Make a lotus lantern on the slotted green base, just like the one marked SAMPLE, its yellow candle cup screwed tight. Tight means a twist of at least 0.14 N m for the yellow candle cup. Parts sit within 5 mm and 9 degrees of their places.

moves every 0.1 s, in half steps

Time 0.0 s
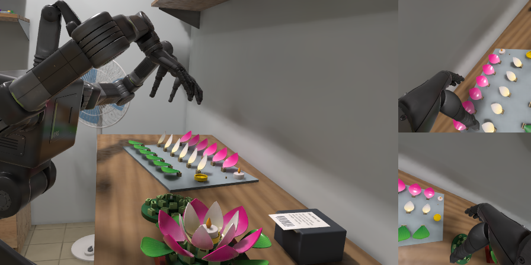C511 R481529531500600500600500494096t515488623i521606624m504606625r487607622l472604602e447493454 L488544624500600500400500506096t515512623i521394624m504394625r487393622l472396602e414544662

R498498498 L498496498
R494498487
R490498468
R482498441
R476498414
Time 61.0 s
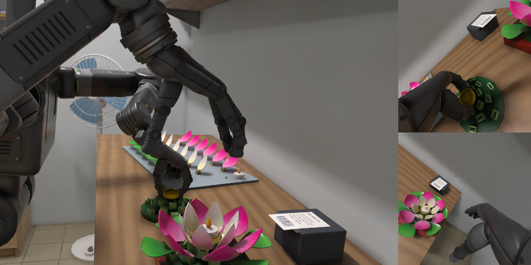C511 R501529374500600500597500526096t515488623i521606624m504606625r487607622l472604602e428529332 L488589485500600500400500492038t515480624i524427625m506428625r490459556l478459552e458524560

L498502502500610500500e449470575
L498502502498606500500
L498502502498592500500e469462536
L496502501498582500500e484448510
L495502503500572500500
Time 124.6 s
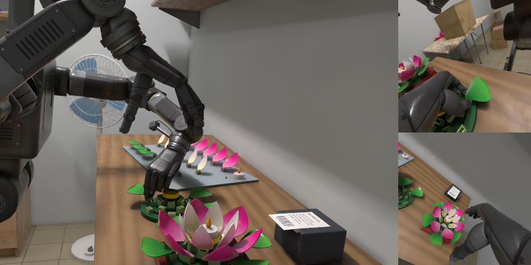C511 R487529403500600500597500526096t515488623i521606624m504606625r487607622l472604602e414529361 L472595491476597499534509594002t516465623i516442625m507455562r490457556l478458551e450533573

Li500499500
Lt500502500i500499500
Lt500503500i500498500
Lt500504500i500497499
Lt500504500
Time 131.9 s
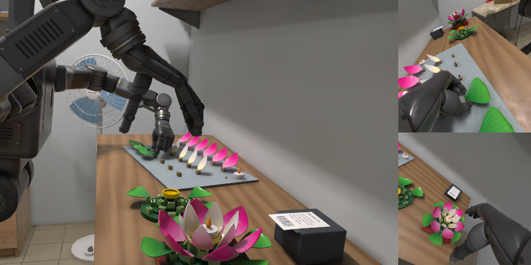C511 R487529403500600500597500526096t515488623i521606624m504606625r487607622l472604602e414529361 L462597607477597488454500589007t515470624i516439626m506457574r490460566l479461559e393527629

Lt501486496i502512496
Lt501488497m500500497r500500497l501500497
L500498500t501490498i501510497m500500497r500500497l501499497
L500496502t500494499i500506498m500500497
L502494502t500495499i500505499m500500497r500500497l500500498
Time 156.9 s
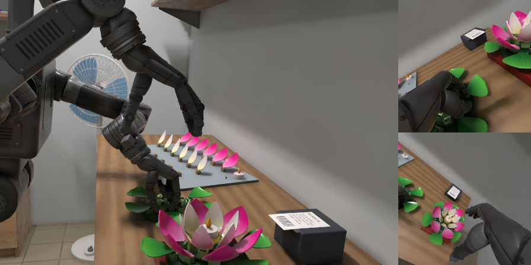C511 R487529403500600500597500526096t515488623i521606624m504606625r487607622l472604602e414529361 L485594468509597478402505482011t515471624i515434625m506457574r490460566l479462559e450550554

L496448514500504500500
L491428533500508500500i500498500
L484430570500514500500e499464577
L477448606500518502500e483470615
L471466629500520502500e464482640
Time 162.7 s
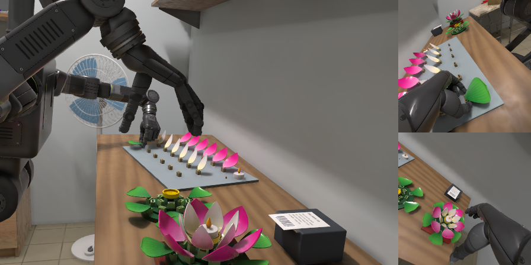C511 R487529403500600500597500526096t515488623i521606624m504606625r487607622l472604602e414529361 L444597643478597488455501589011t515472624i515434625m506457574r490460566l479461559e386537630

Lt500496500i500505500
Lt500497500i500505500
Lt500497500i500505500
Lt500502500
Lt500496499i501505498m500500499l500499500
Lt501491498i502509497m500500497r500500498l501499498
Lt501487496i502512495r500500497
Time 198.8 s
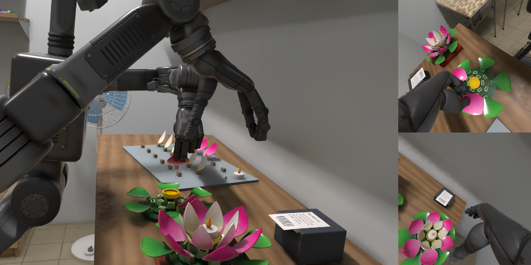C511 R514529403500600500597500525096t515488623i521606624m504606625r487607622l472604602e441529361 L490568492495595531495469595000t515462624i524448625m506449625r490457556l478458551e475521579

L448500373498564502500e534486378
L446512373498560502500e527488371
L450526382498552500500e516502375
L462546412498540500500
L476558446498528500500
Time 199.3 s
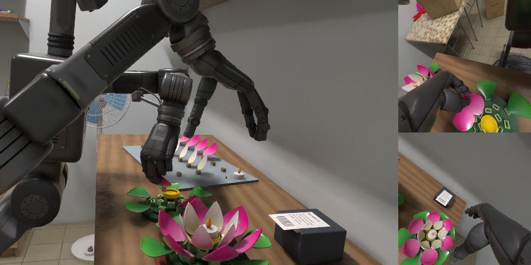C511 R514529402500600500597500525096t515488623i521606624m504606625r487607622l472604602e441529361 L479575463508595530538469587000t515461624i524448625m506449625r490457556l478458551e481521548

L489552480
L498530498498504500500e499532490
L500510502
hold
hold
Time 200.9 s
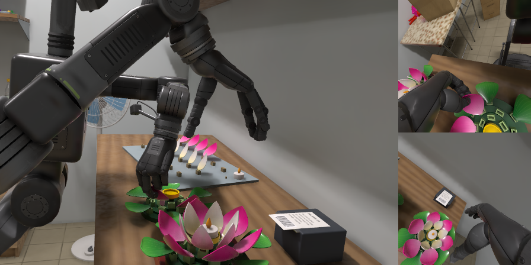C511 R514529403500600500597500526096t515488623i521606624m504606625r487607622l472604602e441529361 L478581462510595528540470586000t515461624i524448625m506449625r490457556l478458551e481527545

L500508502
L500510502
L500512502
L500510502
L500508502
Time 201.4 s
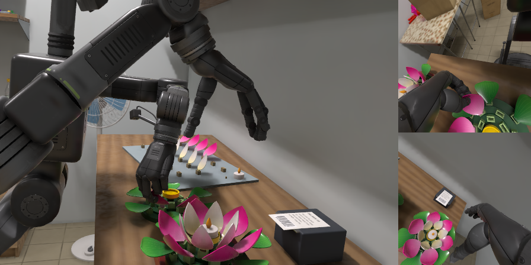C511 R514529403500600500597500526096t515488623i521606624m504606625r487607622l472604602e441529361 L478584462510595528540470586000t515461624i524448625m506449625r490457556l478458551e481529545

L499508504
L499508504
L500506502
hold
hold
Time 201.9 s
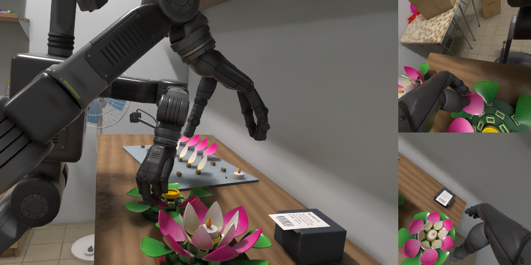C511 R514529403500600500597500526096t515488623i521606624m504606625r487607622l472604602e441529361 L478586462510595528540470586000t515461624i524448625m506449625r490457556l478458551e481530546

hold
Lt500495498i499502499m500503498
Lt500499500i500501500m500501500
Lt500501500i500499500m500499500
Lt500502500i500498500m500498500
Lt500502500i500497500m500498500
Lt500503500i500497500m500497500
Lt500507500i500491500m500491500r500501502l500501501
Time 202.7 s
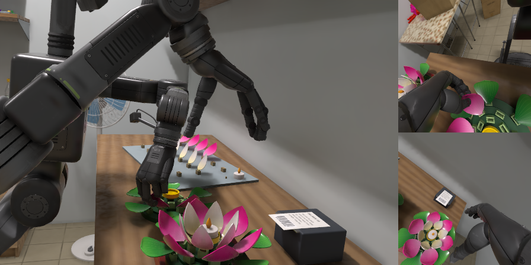C511 R514529403500600500597500526096t515488623i521606624m504606625r487607622l472604602e441529361 L478586462510595528540470586004t515464625i524445626m506446626r490457556l478458551e481530546

Lt500508500i500490500m500489500r500502506l501502505
Lt500506500m500491500r500501504l500502504
Lr501503504l501502504
Lr500502504l501501504
hold
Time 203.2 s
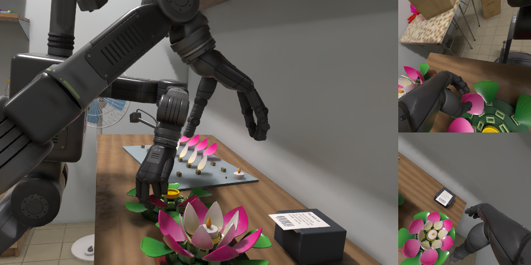C511 R514529403500600500597500526096t515488623i521606624m504606625r487607622l472604602e441529361 L478586462510595528540470586022t515472625i524435626m506435626r490461562l479461556e481530546

L498494502r500500502l500499503
L498484500r500500502l500500502
L496470497r500499502
L497454493
L501438508500492500500
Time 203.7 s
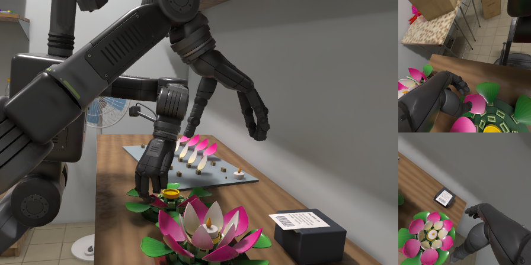C511 R514529403500600500597500526096t515488623i521606624m504606625r487607622l472604602e441529361 L478581461510595528540470586022t515472625i524435626m506435626r490460566l479461560e481528545

L512422544500478500500e500442542
L524426584500464498500e494422584
L534448614500456498500e486448613
L538476629500452500500e479488620
L541490635502446502500e468498625
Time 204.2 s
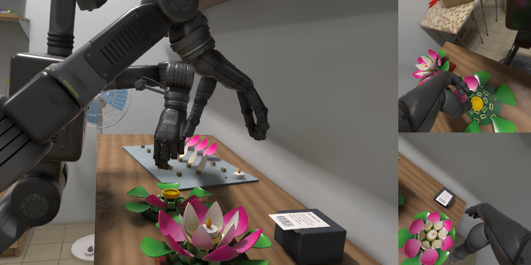C511 R514529403500600500597500526096t515488623i521606624m504606625r487607622l472604602e441529361 L484566483502595530511470595022t515472625i524435626m506435626r490460566l479461560e478516568

L541496635502442500500e456492621
L541496633502440500500e447490614
L541498635502438500500
L541498635502436500500
L541498635502436500500
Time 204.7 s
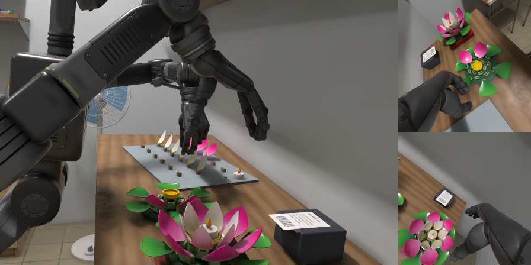C511 R514529403500600500597500526096t515488623i521606624m504606625r487607622l472604602e441529361 L495566518485595527459469586022t515472625i524435626m506435626r490460566l479461560e464515598

L541498637504434501500
L541498637504432501500e434490563
L541496637502432500500
L541496637502434500500
L540498639502434500500
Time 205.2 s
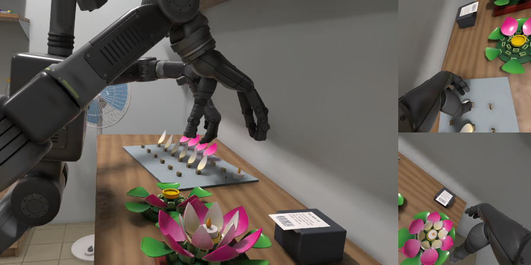C511 R514529403500600500597500526096t515488623i521606624m504606625r487607622l472604602e441529361 L506565553471595514418468547022t515472625i524435626m506435626r490460566l479461560e447515615

L540498639502434500500
L540498639502436502500e465496521
L538498639502438502500e474494514
L539498637502442500500e482498510
L537504637502446500500e493506505
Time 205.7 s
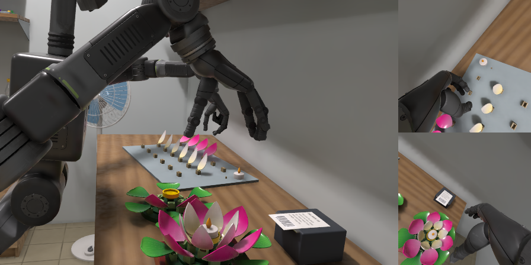C511 R514529403500600500597500526096t515488623i521606624m504606625r487607622l472604602e441529361 L517565588466594497406466494022t515472625i524435626m506435626r490460566l479461560e438515621

L537512635502450500500e500504500
L532526626502454500500
L523544604502462500500
L512552572502472500500
L503544535502484500500
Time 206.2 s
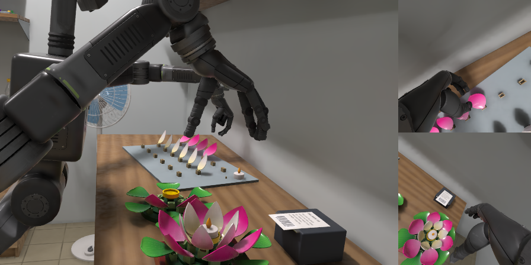C511 R514529403500600500597500526096t515488623i521606624m504606625r487607622l472604602e441529361 L524574617469594484415465460022t515472625i524435626m506435626r490460566l479461560e440519620

L499526508
L498512498
L498502498500500498500
hold
hold
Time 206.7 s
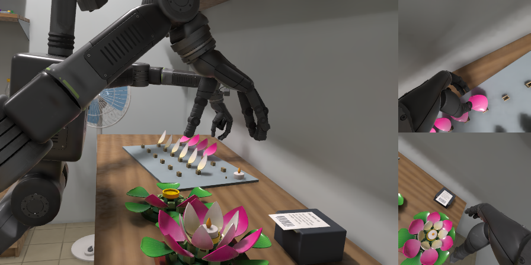C511 R514529403500600500597500526096t515488623i521606624m504606625r487607622l472604602e441529361 L524577617470594484416466457022t515472625i524435626m506435626r490460566l479461560e439520621

L498510498
L497524495
L494534497
L492536497
L492532497
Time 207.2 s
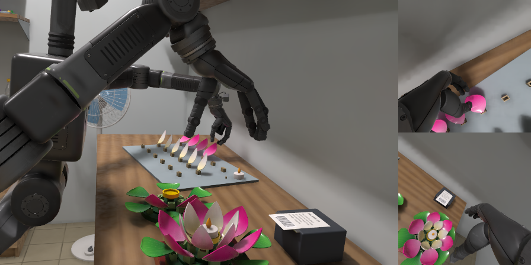C511 R514529403500600500597500526096t515488623i521606624m504606625r487607622l472604602e441529361 L523584617470594484416466457022t515472625i524435626m506435626r490460566l479461560e439523621

L494526499
L496516499
L496510499
hold
hold
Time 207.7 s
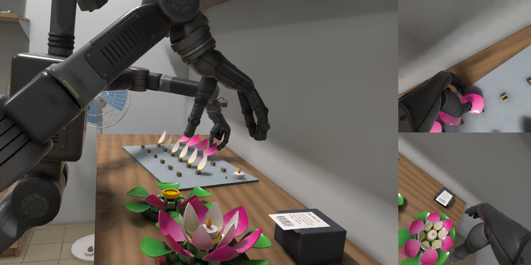C511 R514529403500600500597500526096t515488623i521606624m504606625r487607622l472604602e441529361 L523588616470594484416466457022t515472625i524435626m506435626r490460566l479461560e438525621

Lt500496500i500504500m500503500
Lt500494500i500506500m500505500
Li500506500m500505500
Lt500495500i500506500m500506500
Lt500495500i500506500m500506500
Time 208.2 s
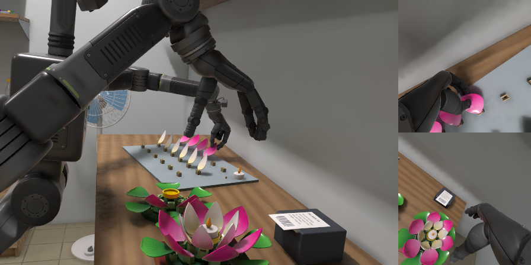C511 R514529403500600500597500526096t515488623i521606624m504606625r487607622l472604602e441529361 L523588616470594484416466457008t515466625i524442626m506442626r490460566l479461560e438525621

Lt500495500i500506500m500506500
Lt500495500i500506500m500506500
Lt500494500m500505500
Lt500498499i499503499m500501499
L498496500t501494498i499504498m500502498r500500499l500500499
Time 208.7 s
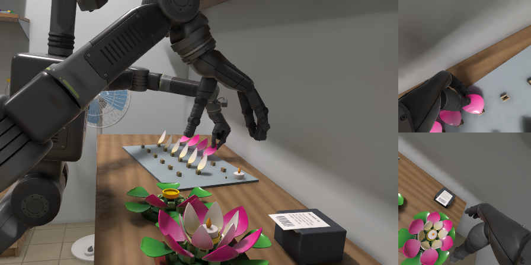C511 R514529403500600500597500526096t515488623i521606624m504606625r487607622l472604602e441529361 L523588616470594484416466457000t515462625i524448626m506447626r490460566l479461560e438525621

L498494500t501491496i498505497m500504497r500500497l501500497
L500486502i499504498
L500480502t501491497i499505498m500505498r500500497l501499497
L500476500r500500497l501499497
L498476500e500484500
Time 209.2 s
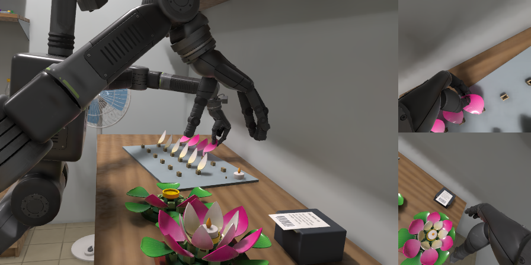C511 R514529403500600500597500526096t515488623i521606624m504606625r487607622l472604602e441529361 L523584616470594484416466457000t515461624i524448625m507447625r490460562l479460555e438524621

L498482500r500500497l500500498
hold
L498500502500500502500i498505499r500499497l500500498
hold
hold
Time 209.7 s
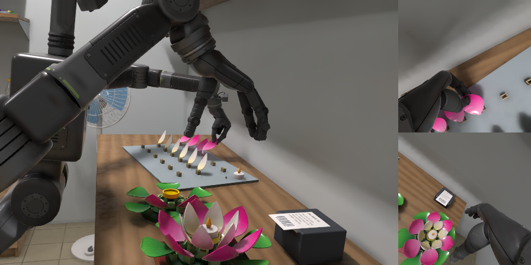C511 R514529403500600500597500526096t515488623i521606624m504606625r487607622l472604602e441529361 L522583616469594484417465457000t515461624i524448626m507448625r490459558l479460553e438522621

L498482498500504500500r500499498l500499499
L495466489500512500500
L484450457500530498500
L467444420500548500500t502490497r499499499l500499499
L453452390502566500500
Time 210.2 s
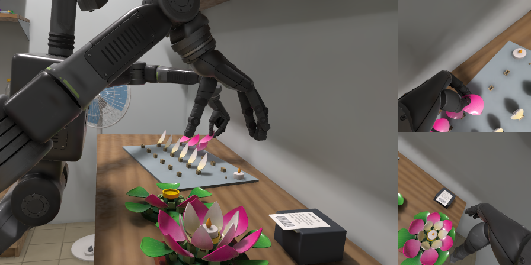C511 R514529403500600500597500526096t515488623i521606624m504606625r487607622l472604602e441529361 L518572605467594493408466480000t515461624i524449626m507448625r490458556l478459551e436519623

L447470375502576500500e485486506
L446486373500582500500e492490503
L446492371498588500500
L447496379498588500500
L448498383498588500500
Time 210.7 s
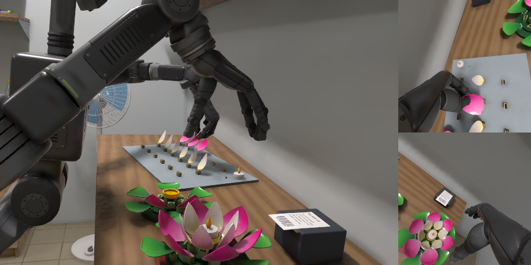C511 R514529403500600500597500526096t515488623i521606624m504606625r487607622l472604602e441529361 L504569574472594519419466548000t515461624i524448626m507448625r490458556l478458551e435517623

L448496383498590500500
L448496387500588500500e539498479
L447498389500590500500e549492471
L449498392498590500500
L451496392496588499500
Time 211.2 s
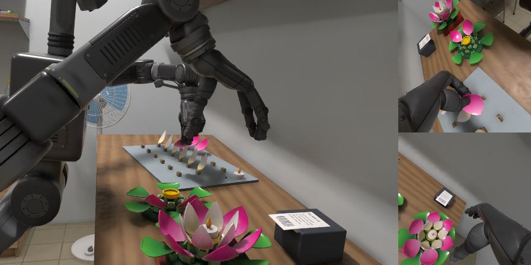C511 R514529403500600500597500526096t515488623i521606624m504606625r487607622l472604602e441529361 L492569546495594533478467592000t515461624i524448626m507448625r490458556l478458551e445517617

L449496394498588502500
L447496393498588502500
L447496393498588500500e573500428
L447496393498588500500e575500414
L445496389498588500500e575498402
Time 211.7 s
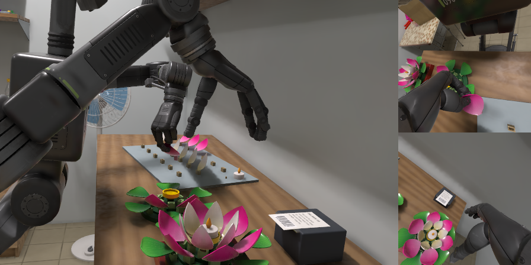C511 R514529403500600500597500525096t515488623i521606624m504606625r487607622l472604602e441529361 L479568517520594526551467580000t515461624i524448626m507448625r490458556l478458551e464518599

L444500385498586502500e573504385
L445502381498584502500e567506370
L445514381498580502500e556514363
L448526387498572502500e542518363
L459546417498556500500
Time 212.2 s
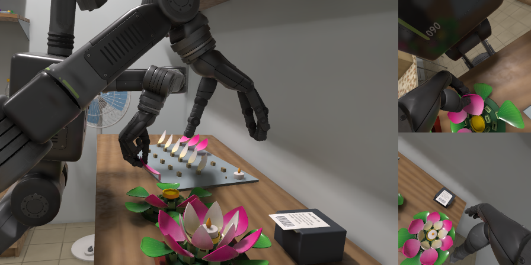C511 R514529403500600500597500525096t515488623i521606624m504606625r487607622l472604602e441529361 L465572486531595506591469527000t515461624i524448626m507448625r490458556l478458551e479520566

L475558452498538500500
L488548482498518500500
L496530497
L500512502
hold
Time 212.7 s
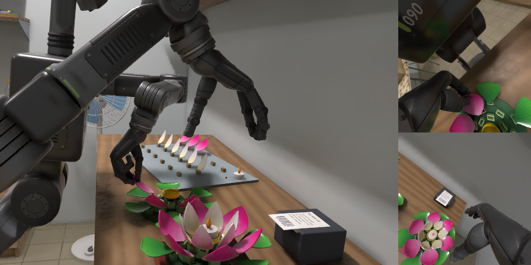C511 R514529403500600500597500526096t515488623i521606624m504606625r487607622l472604602e441529361 L463581482531595502594469516000t515461624i524448626m507448625r490458556l478458551e480526557

hold
hold
hold
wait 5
L500498502500502502500
L502500502501504506500
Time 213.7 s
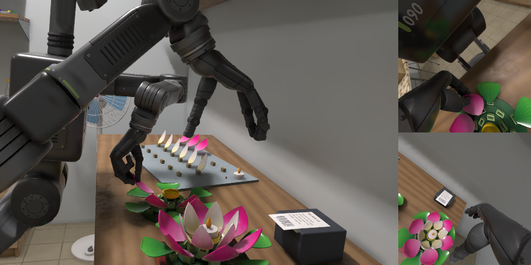C511 R514529403500600500597500526096t515488623i521606624m504606625r487607622l472604602e441529361 L463581482531595502594469516000t515461624i524448626m507448625r490458556l478458551e480526557

L502502502501504506500
L500504502
L500506502
L500508502
L500510502
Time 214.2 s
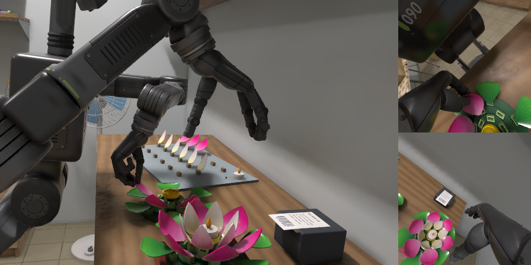C511 R514529403500600500597500526096t515488623i521606624m504606625r487607622l472604602e441529361 L463583482528596502595472514000t515461624i524448626m507448625r490458556l478458551e480528557

L500510502
L500510502
L502510502
L502496502
hold
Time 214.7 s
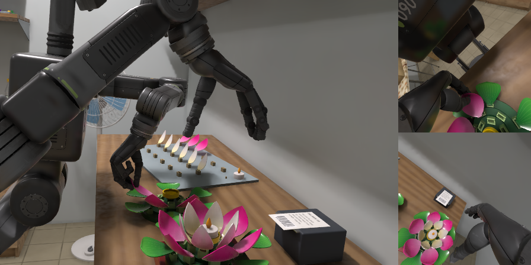C511 R513529403500600500597500526096t515488623i521606624m504606625r487607622l472604602e441529361 L462584482528596502595472514000t515460624i524448626m507447625r490458556l478458551e480529557

hold
hold
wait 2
L500496502
Lt501492498r500499500
L500494502
